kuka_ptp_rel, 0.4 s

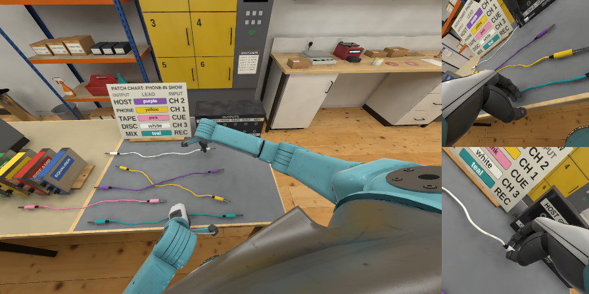R joints 46 24 -51 86 15 -81 63, 560 -187 913, -4 1 -100, 94 -33 -4, 7, tips 15 36 124, 24 58 125, 7 58 125. L joints 10 9 -62 119 -20 -98 58, 295 7 883, -6 0 -100, -100 0 6, 24, tips 15 -28 124, 24 -67 126, 7 -66 125. Torso joints 396. Base. Head -28 48. Camera 110 -37 1451, 59 -31 -75, -47 -88 0

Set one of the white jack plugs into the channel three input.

R: PTP_REL {A1 0.32, A2 7.43, A3 0.80, A4 8.48, A5 9.78, A6 4.46, A7 -14.22}
R: GRIP(0.0)
L: GRIP(24.1)
